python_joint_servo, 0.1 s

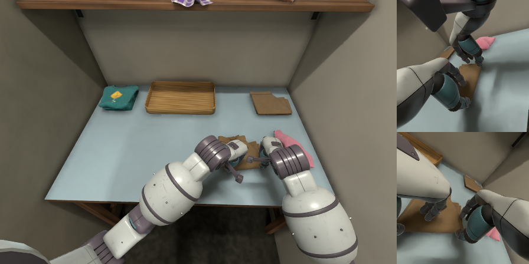R joints 6 24 -13 128 0 -81 35, 529 -234 875, 8 -2 -100, 98 -20 9, 36, tips 22 30 153, 30 86 154, 6 86 154. L joints 22 13 -43 119 10 -76 12, 499 -113 872, 6 -6 -100, -80 60 -8, 37, tips 21 -29 153, 30 -87 155, 6 -87 154. Torso joints 555. Base. Camera 123 6 1529, 63 5 -78, 8 -100 0
right.servo_j([0.102, 0.424, -0.223, 2.231, -0.003, -1.418, 0.605])
right.gripper.move(0.036)
right.move_thumb(0.022, 0.030, 0.153)
right.move_index(0.030, 0.086, 0.154)
right.move_middle(0.006, 0.086, 0.154)
left.servo_j([0.379, 0.219, -0.742, 2.069, 0.182, -1.334, 0.215])
left.gripper.move(0.037)
left.move_thumb(0.021, -0.029, 0.153)
left.move_index(0.030, -0.087, 0.155)
left.move_middle(0.006, -0.087, 0.154)
torso.move(0.555)
base.move(0.000, 0.000, 0.000)

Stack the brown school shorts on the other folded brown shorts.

right.servo_j([0.097, 0.421, -0.226, 2.215, -0.010, -1.398, 0.607])
right.move_thumb(0.022, 0.029, 0.154)
right.move_index(0.030, 0.085, 0.155)
right.move_middle(0.006, 0.087, 0.154)
left.servo_j([0.371, 0.221, -0.745, 2.060, 0.176, -1.318, 0.214])
left.gripper.move(0.038)
left.move_thumb(0.021, -0.028, 0.153)
left.move_middle(0.006, -0.088, 0.154)
